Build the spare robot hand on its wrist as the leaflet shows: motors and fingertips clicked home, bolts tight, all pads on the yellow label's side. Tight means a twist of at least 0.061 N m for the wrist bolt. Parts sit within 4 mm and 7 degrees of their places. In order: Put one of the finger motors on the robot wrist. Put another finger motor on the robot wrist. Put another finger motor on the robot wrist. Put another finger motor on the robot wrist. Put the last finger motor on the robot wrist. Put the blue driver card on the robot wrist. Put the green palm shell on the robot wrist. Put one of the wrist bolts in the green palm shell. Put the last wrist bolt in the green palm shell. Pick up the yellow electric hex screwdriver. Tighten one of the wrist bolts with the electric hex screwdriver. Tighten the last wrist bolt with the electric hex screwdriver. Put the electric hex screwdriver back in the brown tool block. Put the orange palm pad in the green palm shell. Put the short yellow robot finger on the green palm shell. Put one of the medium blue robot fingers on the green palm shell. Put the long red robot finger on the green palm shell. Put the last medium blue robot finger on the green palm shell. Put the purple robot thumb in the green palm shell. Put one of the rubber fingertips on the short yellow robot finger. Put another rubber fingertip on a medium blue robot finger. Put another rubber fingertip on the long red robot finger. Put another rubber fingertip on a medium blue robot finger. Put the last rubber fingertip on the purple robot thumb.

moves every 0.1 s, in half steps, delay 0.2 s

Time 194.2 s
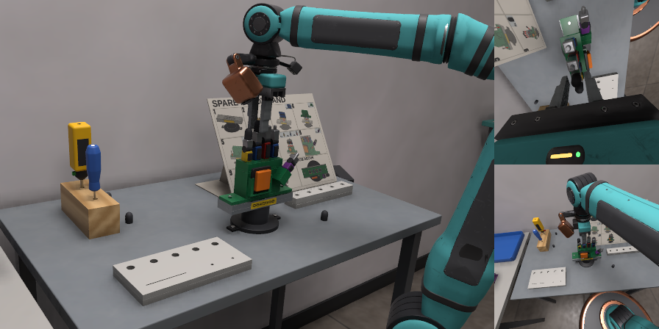C517 R510560518499600500564501423032

hold
R502478500
R502458500
R508432501500498500500
R517422504500494500500
R540438511500488500500
R563468518500480498500
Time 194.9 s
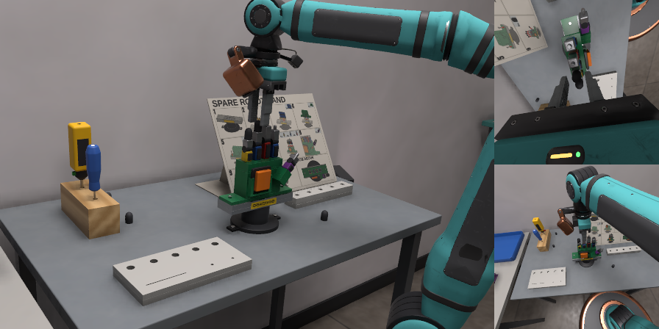C517 R511553519499600500564500424032

R586510525500474498500
R599542530502470500500
R603564531502466500500
R601578532502464500500
R597586530500464498500
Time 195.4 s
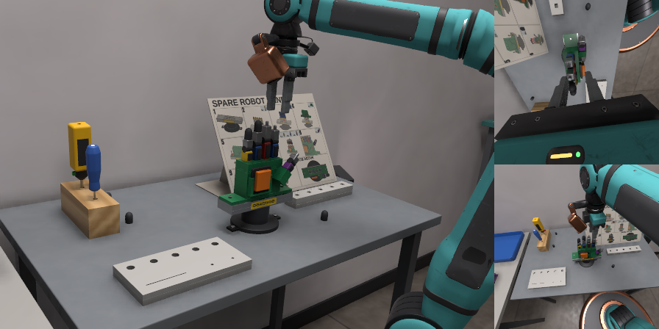C517 R526552524499600500576500435032

R592592529500464498500
R586598525502464500500
R580604524502464500500
R571610521502464500500
R563616518502464498500
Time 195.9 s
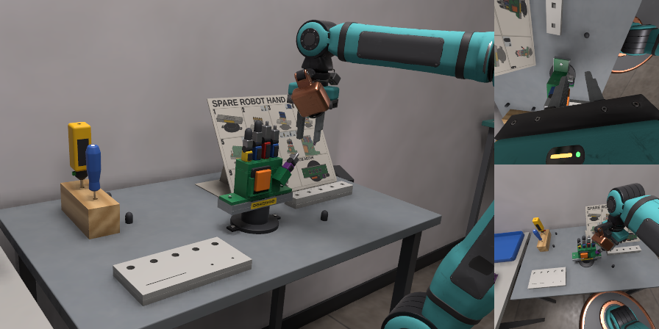C517 R545571530499600500590501457032

R552620516502464498500
R542624513502466498500
R529616508500470500500
R519604506500478500500
R510578503500486500500
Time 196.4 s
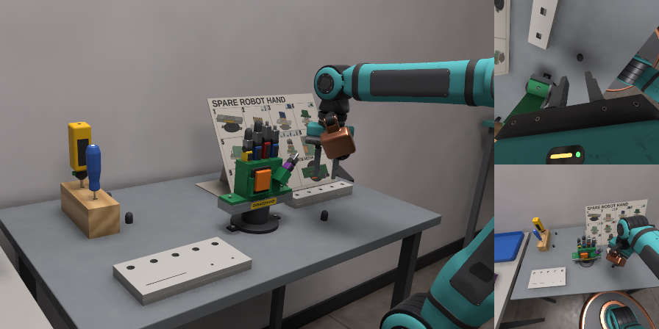C517 R557596534500600500598500482032

R506552501
R502526500
hold
R500502498
hold
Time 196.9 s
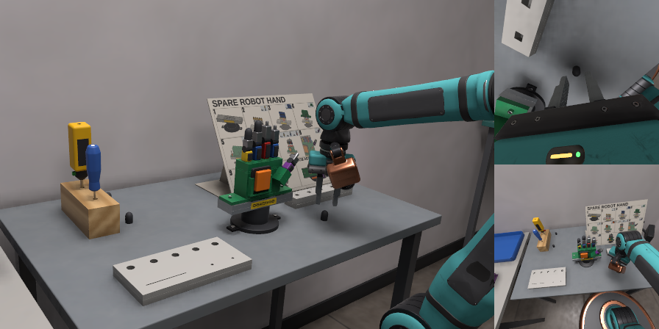C517 R558609534500600500600500490032

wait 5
R500500500
hold
hold
R500510498
R500520498
R500534500
R500542500
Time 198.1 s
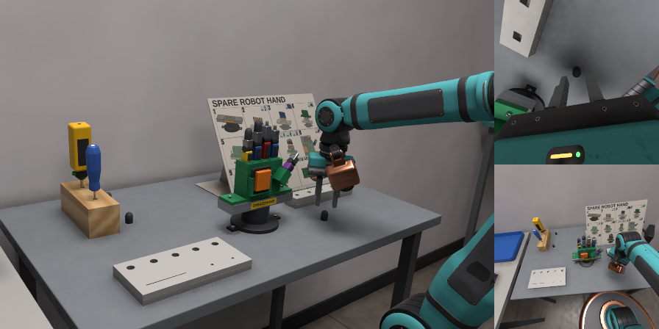C517 R558611534500600500600500490032

R500540500
R500528498
R500514498
hold
hold
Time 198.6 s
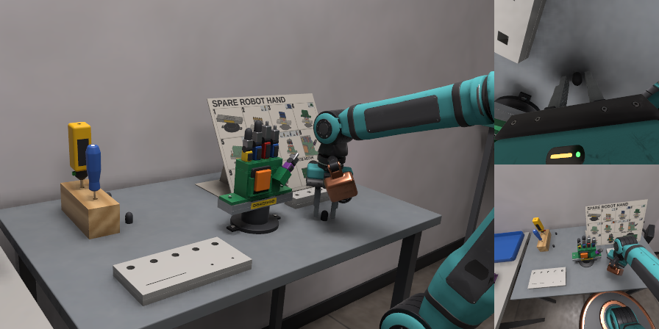C517 R558618534500600500600500490032

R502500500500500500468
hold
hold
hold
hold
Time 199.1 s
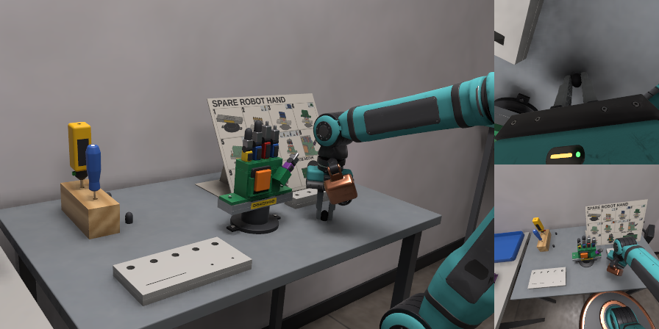C517 R558619534500600500600500490015

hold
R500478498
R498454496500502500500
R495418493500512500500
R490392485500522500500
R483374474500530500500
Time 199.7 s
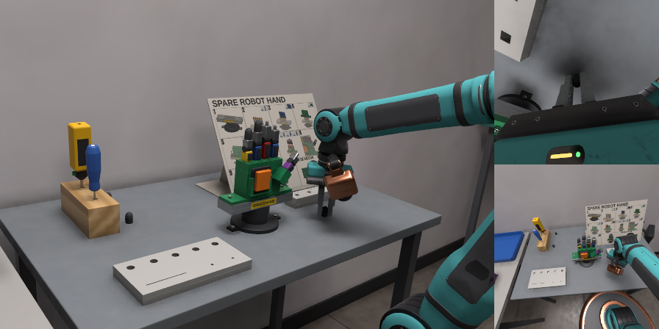C517 R558613534500600500599500488015

R475372463500534500500
R463378448500536500500
R454386439500538500500
R443392435500538500500
R435396436498538500500
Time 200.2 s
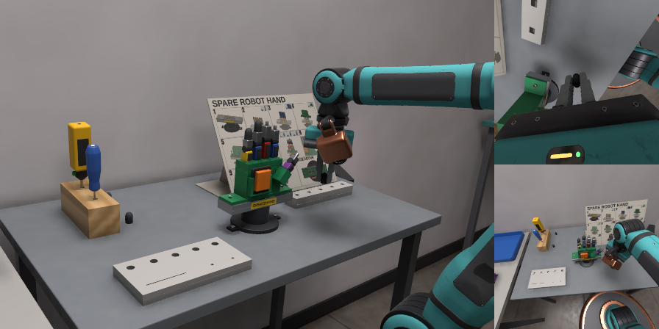C517 R552587526500600501594500465014

R427396447498536500500
R419396462498536500500
R413396483498536502500
R408400504500538502500
R406406520500536500500
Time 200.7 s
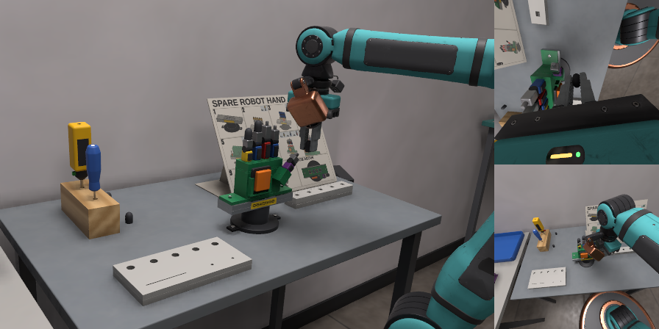C517 R537565516500600500581500441014

R407418530500534500500
R417446533500528500500
R431476529500520500500
R456504520500512500500
R475518509
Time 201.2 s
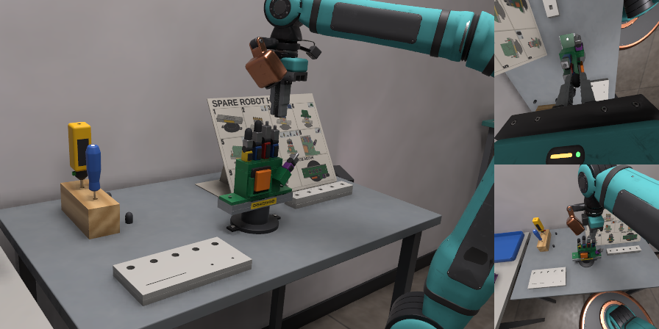C517 R519550521501600500566500425014

R492518503
hold
hold
hold
hold
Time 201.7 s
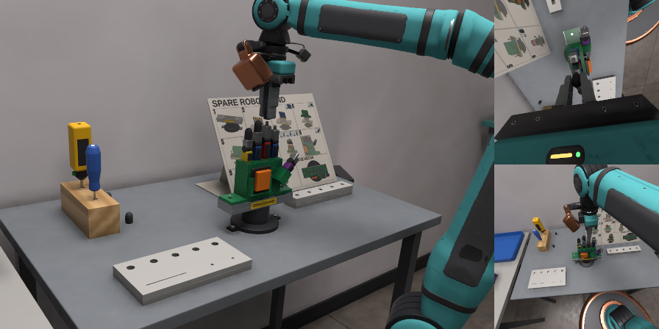C517 R516553523501600500564500423016

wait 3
R502500500500500502500
R502504500
R502506498
R502510498
R502514498
R502516498
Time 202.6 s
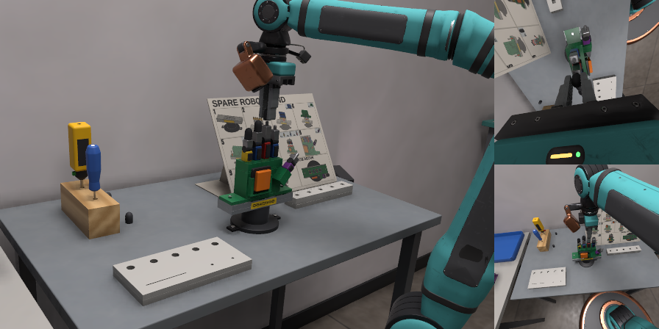C517 R516554523500600500564500423016

R502520500
R502522500
R500522500
R500518498
hold
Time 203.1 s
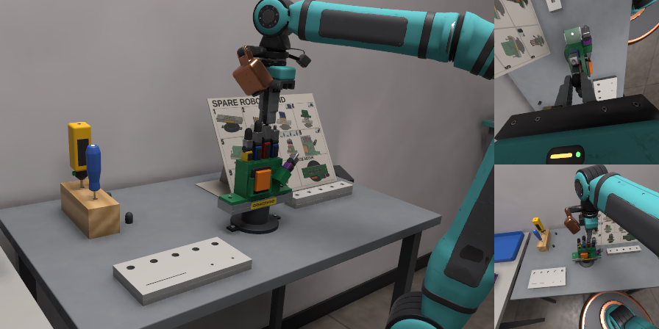C517 R516557523500600500564500423016

R500508498
R502502498
R502500498
hold
hold
R502500498500500500515
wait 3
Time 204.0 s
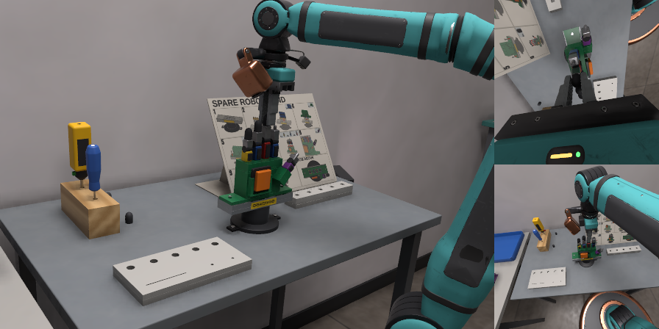C517 R516557523500600500564500423029

hold
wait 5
R502478500
R502458498
R494436497500498500500
R481434494502494500500
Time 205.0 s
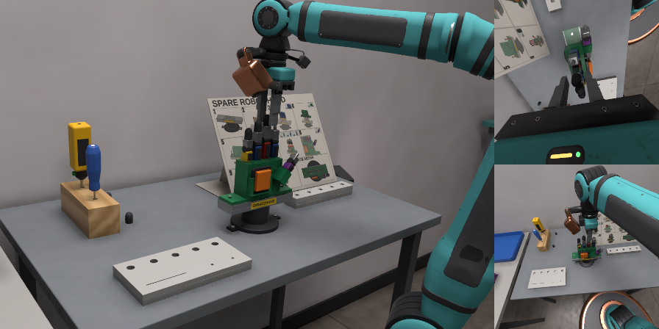C517 R516555523500600500564500423031

R453456492502484502500
R428488487504474501500
R409522483506464501500
R403544482508458501500
R401558482510454503500
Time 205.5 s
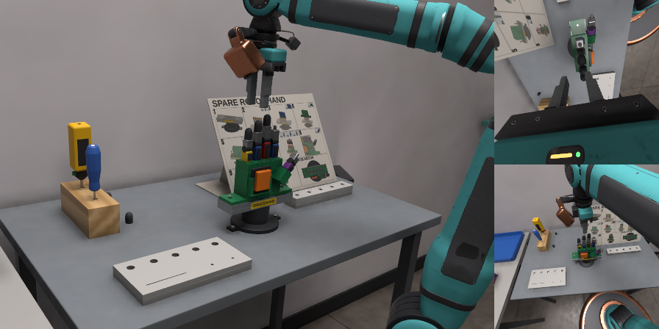C517 R505548521499600502573502432031

R403566482510452503500
R407570484510452503500
R409572485510454501500
R409574485510454501500
R409574485510454501500
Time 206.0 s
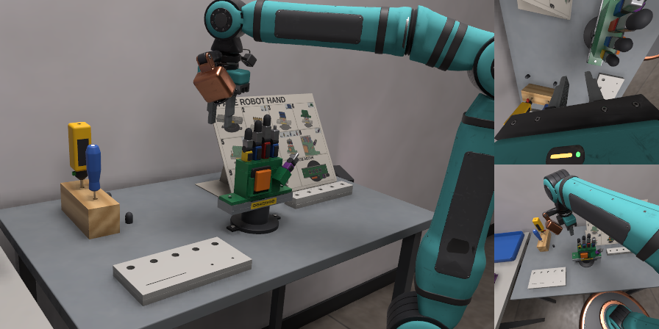C517 R484562518497600509592507461031

R411574483510454501500
R411574483510454499500
R411574485510454499500
R411576485510454499500
R413576485512454497500
